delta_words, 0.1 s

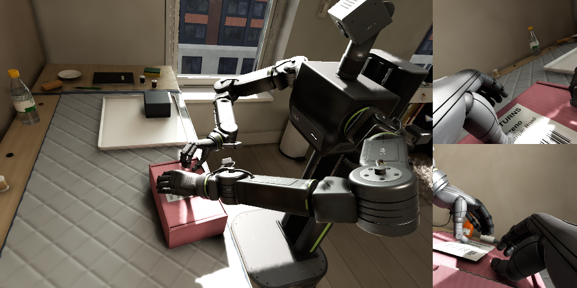R -8 548 589, -32 57 -76, -71 -68 -21, 13, tips 15 28 104, 18 54 106, 4 53 105, -10 54 102, -23 55 92. L -50 538 501, -33 83 45, 93 37 0, 49, tips 1 -11 100, 17 -73 105, 3 -73 105, -10 -73 102, -23 -75 92. Base. Camera 644, 8 60 79, 99 -13 0

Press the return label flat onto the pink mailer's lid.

R left 1 down 2 near 1 tipaway 0 open 4t496496501i500500500m500500500r500500500l500500500 L right 30 down 5 away 12 tipaway 0 open 14t502514500i500500500m500500500r500500500l500500500 B500500500
